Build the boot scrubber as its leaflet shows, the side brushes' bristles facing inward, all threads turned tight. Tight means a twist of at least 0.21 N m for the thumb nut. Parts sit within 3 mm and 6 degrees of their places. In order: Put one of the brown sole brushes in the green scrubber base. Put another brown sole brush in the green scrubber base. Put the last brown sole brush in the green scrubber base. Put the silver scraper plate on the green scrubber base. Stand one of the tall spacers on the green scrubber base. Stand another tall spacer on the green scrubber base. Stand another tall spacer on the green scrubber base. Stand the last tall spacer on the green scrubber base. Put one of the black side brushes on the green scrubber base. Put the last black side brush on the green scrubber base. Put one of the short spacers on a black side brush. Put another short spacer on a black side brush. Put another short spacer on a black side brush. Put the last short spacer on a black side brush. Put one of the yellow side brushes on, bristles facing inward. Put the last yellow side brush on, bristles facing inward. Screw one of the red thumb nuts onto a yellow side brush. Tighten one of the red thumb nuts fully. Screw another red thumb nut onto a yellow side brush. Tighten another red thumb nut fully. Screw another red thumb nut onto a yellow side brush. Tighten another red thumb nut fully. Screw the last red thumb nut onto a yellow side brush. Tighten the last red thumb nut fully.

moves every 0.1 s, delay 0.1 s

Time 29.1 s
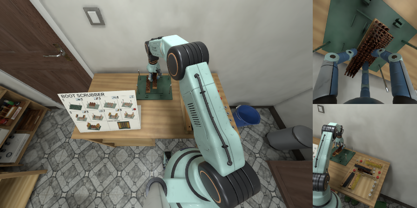C563 R496662387501600499400501500035t500470647i522513646m482512647e525562314 E500562

R500523501
R501513500
hold
hold
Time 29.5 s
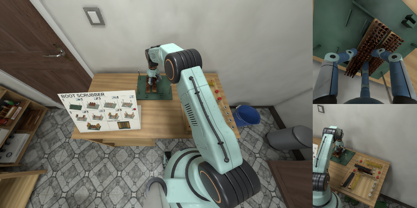C563 R496673388500600500400500500035t500470647i522513646m482512647e524568316 E500562

R500500500
hold
hold
R499503500500500502500
R499507500499499504500
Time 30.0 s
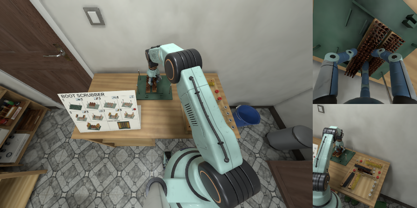C563 R496673388500600500400500500035t500470647i522513646m482512647e524568317 E500562

R500508500
R500507501500500501500
R499504500
hold
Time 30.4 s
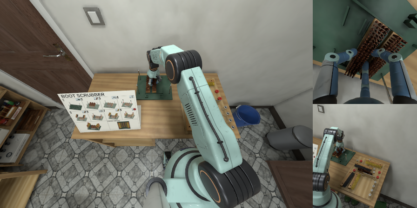C563 R495676388497600499400497499035t500470647i522513646m482512647e524570317 E500562

hold
hold
R500494500
R500488500
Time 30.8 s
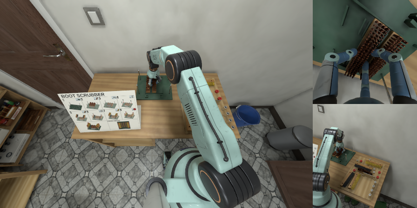C563 R495676388497600499400497499035t500470647i522513646m482512647e524570317 E500562

R500490500
hold
hold
R500503500
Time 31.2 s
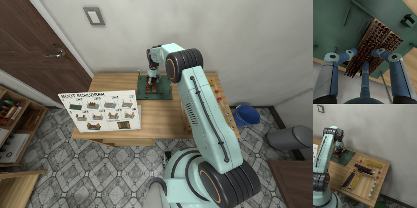C563 R495673388496600499400496499035t500470647i522513646m482512647e525568317 E500562

R501506500
R501507500
R500506500
hold
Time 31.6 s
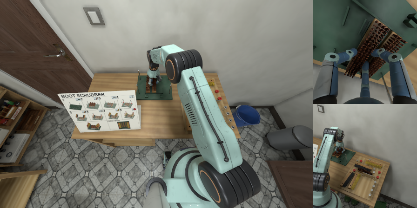C563 R495676388496600499400496499035t500470647i522513646m482512647e525569317 E500562

R500501500501500499500
hold
R500499500500500500500
R500499500
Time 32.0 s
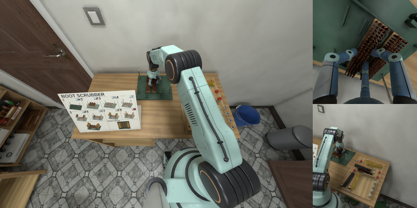C563 R495676388497600500400497499035t500470647i522513646m482512647e524570317 E500562

R500499500
R500493500
R500488500
R500491500
